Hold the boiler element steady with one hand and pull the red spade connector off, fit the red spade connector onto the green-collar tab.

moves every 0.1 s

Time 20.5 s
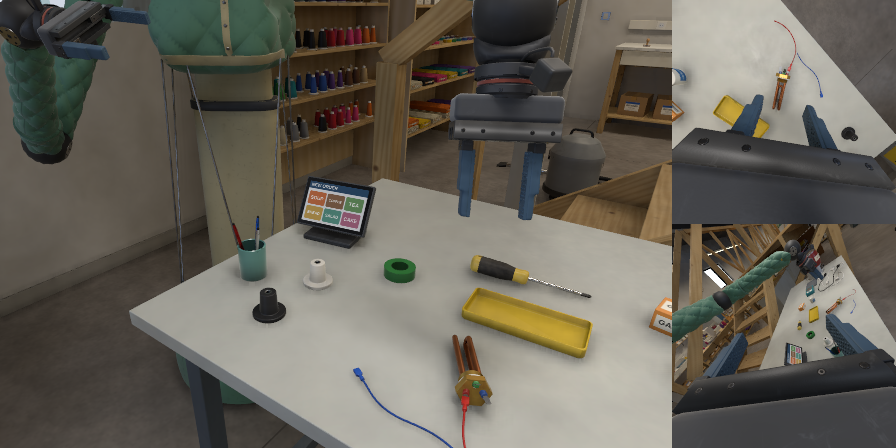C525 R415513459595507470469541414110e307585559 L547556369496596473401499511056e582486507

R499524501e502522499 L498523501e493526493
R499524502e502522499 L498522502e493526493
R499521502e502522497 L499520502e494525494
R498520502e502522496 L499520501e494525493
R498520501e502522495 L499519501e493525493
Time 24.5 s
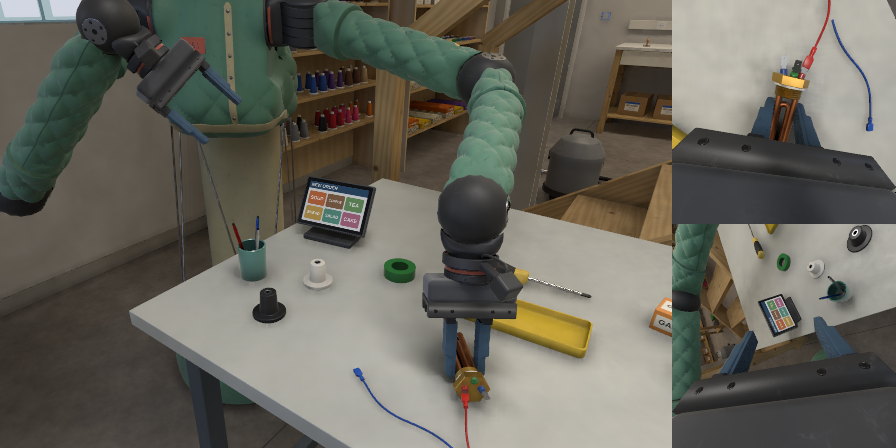C525 R456546446569572508442561446076e332590486 L545611369501596471400500498027e579535505

R532502491506506517500e537471471 L491498512500485500500
R531504490504506516496e536471474 L491498511500485500500
R533506490503507516500e526460472 L492498511500486500500
R533508489501508516496e523456473 L493498509500488500500
R532510488499509515500e525459477 L494498507500491500500
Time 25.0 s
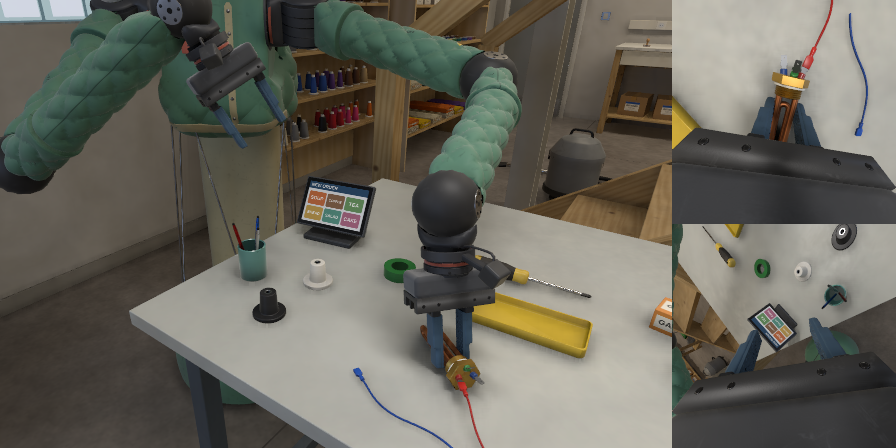C525 R474550440546589506421544458068e347571471 L541611374507596472403500475027e581534507

R533513487498509514496e526457478 L496498506500494500517
R533514485496509513500e529461482 L498498504500497500500
R532516485494509512496
R532518485492509511500
R532520483491509510496
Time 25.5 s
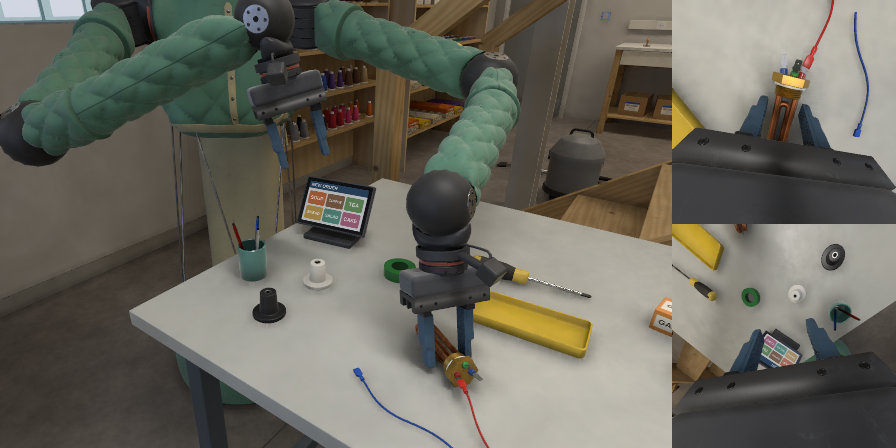C525 R492559432524597492407520470056e362553463 L541611375508596473404500471044e581535507

R532522482490508508500 L499496501
R532523482488507507500 L498493502
R531525481486505505500 L498484503501501502500
R531527479485504504500 L498476503502503504500
R530528478485503502500 L499473499502505508500
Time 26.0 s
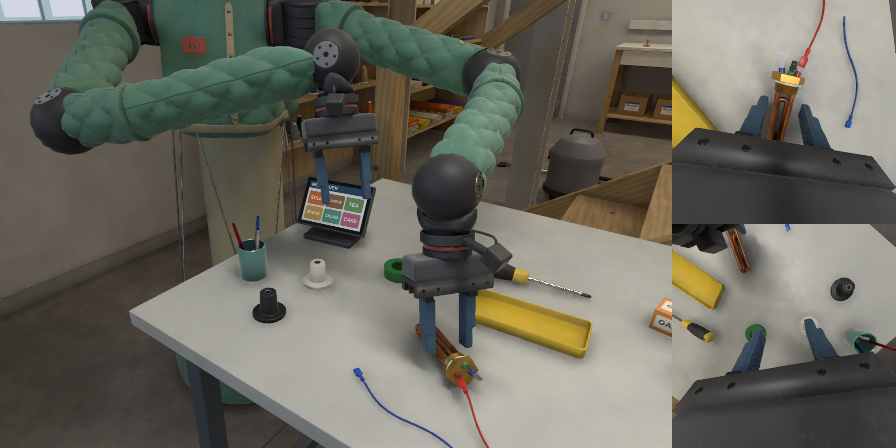C525 R508573421511594469403504477056e379547463 L541605375504597474404497474044e582533508

R531530477484502501500 L499475494504507511500
R529531475484501499500 L501482490504509513500
R530532474483499498500 L501486486504509513504
R530534473482498497500 L504490483505509513500
R528533474482497496500e526500507 L504492479505509513500
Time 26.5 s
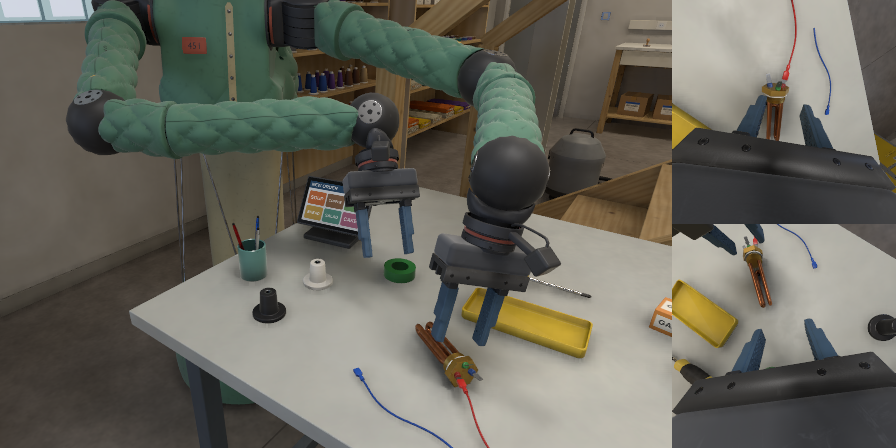C525 R525591407512581443403499478056e393549466 L542597368478596484404476488048e578533503

R525532476483496495500e523495505 L506495477504507511500
R521526478485495495500e522492504 L507497476503506509500
R517522484489495495500e520499506 L506499479502504506500
R511514488492496496500 L505499485
R506508496 L503498493
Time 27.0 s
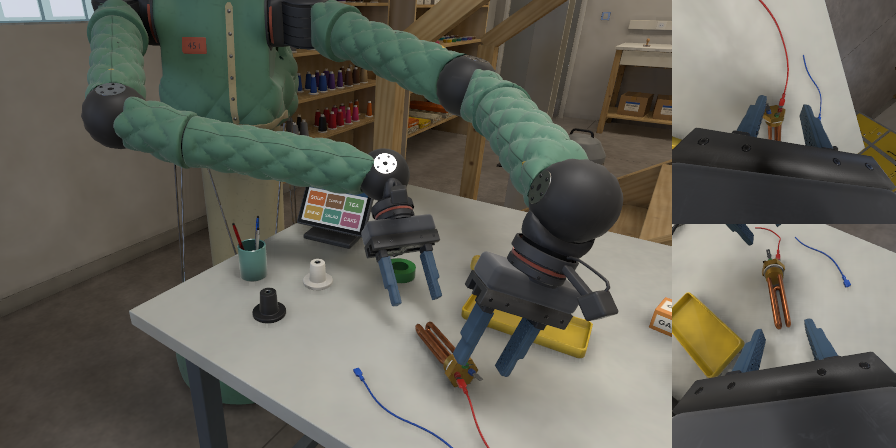C525 R534603397521567429404500471056e400546467 L546598357465593490407464493048e565534491

hold
hold
hold
hold
hold
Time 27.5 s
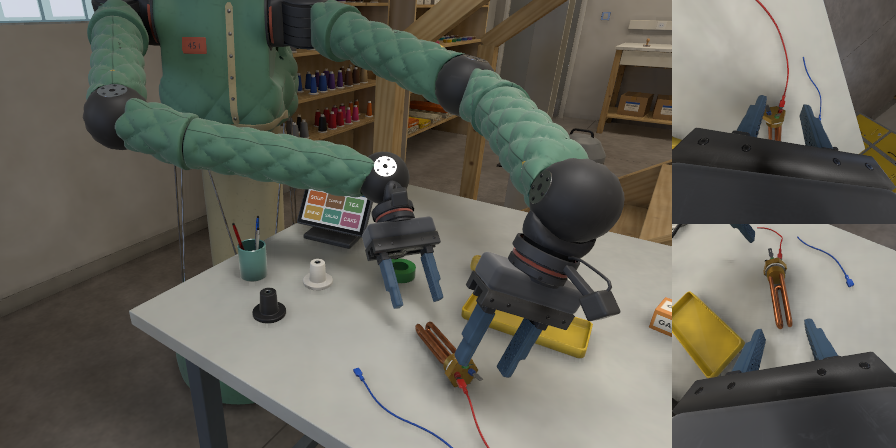C525 R534603397522566429404500471056e400546468 L546598357466593490407465493048e564534490

hold
R499498501
hold
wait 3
R498497501
R498496502
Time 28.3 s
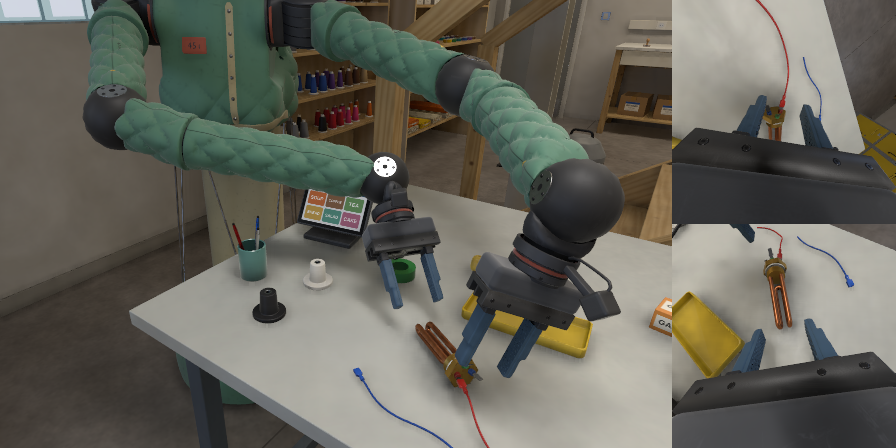C525 R534603397522567429404500471056e400546468 L546598357466593490407465493048e564534490

hold
hold
hold
R502505494500500500492 L497503500500501500469
R504512487500500500486 L494509499500501499500
R505515484 L492514499
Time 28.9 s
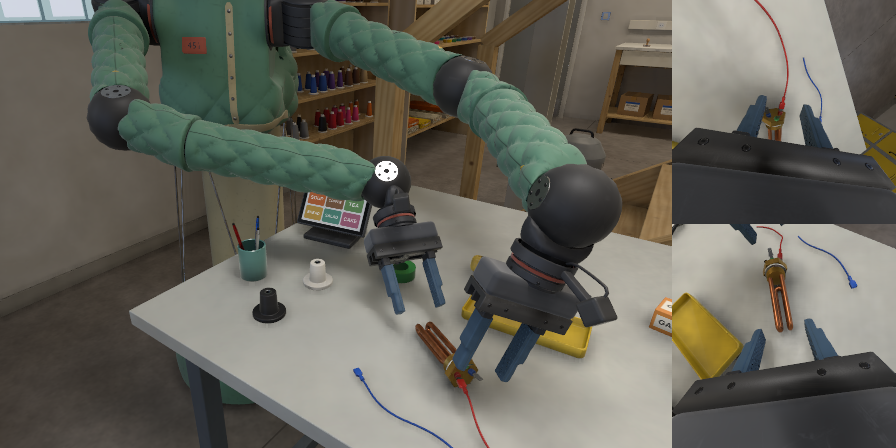C525 R535606394522567429404500471056e402547469 L545600356466594490406465494044e563535489

R503513484500500500482 L492515500500500498500
R503509489 L492514500
R501505494 L493511500500500498500
R499501498 L495507500
R499499500500500500462 L496503501
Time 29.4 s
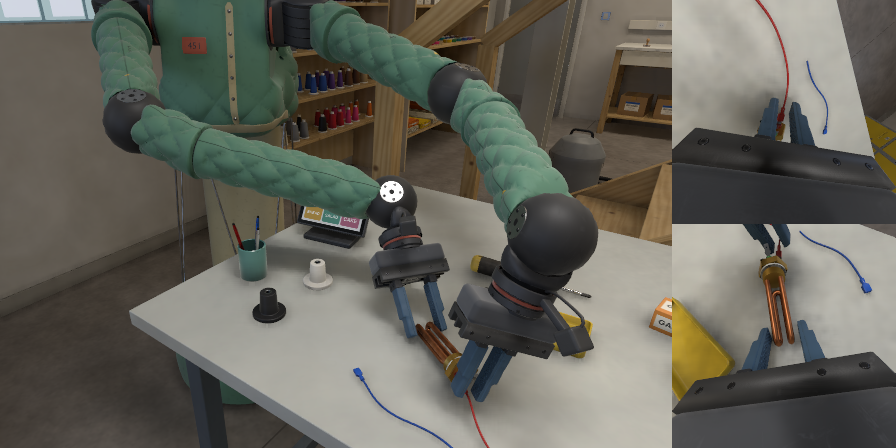C525 R537611388522567429404500471038e407549471 L542607355468594491406468494017e560538488

hold
hold
hold
L499498501500500500483
hold
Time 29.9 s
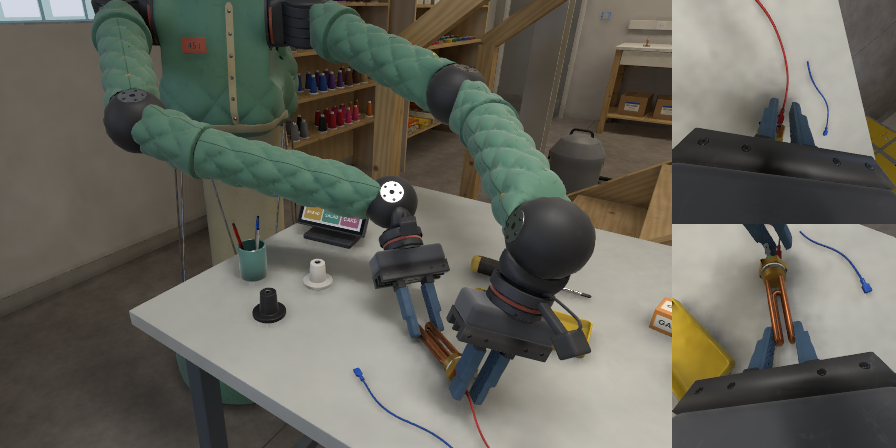C525 R537611388521567429404500471027e407549471 L542608355468594491406468494017e559538488

hold
hold
hold
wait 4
R500498502 L498496499
R500498503 L498495497499499500500
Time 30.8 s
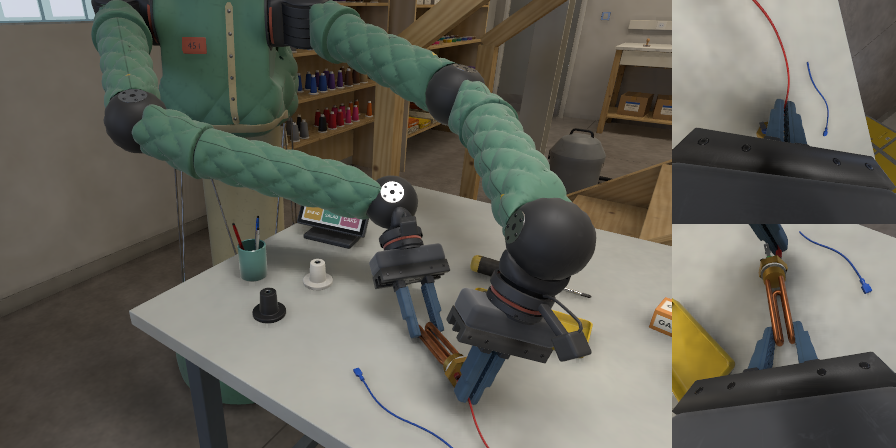C525 R537611388521567428404500472027e407549471 L542608355468594491406468494004e559538487

R500498505500500500500e512500505 L498495495500495500500
R501498507e512497504 L498494495500494501500
Re511498504 L496494495496505499500
L496494496492515498500
L498495496497501500500
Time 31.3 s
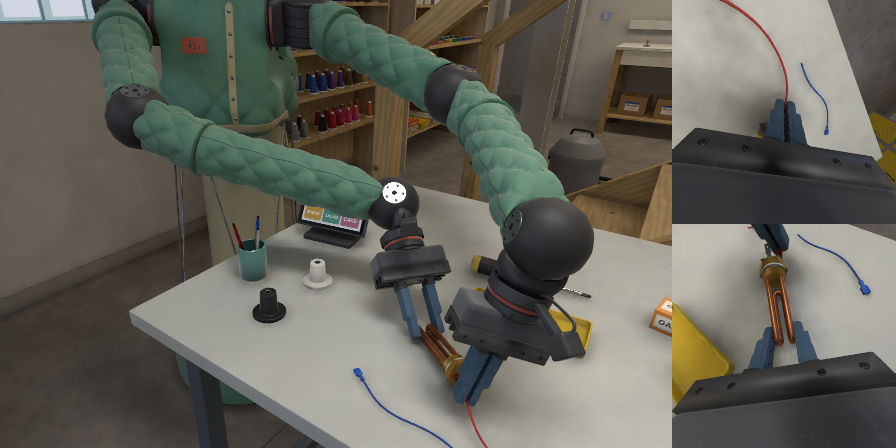C525 R537611388520566428404500473027e408547471 L541608354469594491405469502004e558538486

L502496496503483502500
L499495496500495501500
L496494496493514498500
L497495496496503499500
L502496496503484501500
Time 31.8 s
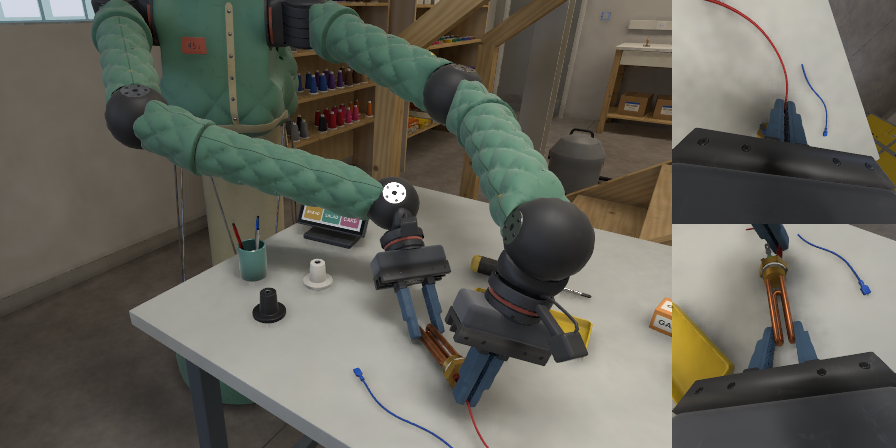C525 R537611387520566428404500473027e408547471 L541608354469595491405468494004e558538486

L500495496500495501500
L496494496493514499500
L498495496496503499500
L501496496502485501500
L499495496499496501500
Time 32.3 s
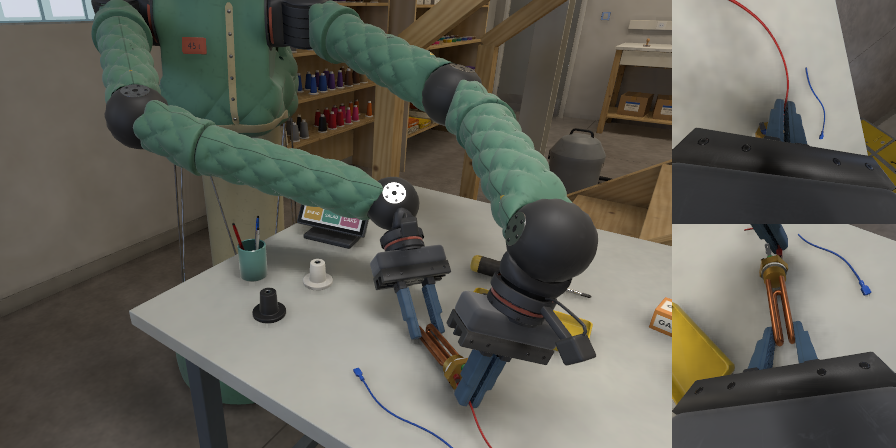C525 R537611387520566428404500472027e408547471 L542608353469594491406468488004e557538486

L496494496493514499500
L498495496496503499500
L502496496502485501500
L500495496499495501500
L496494496493514499500
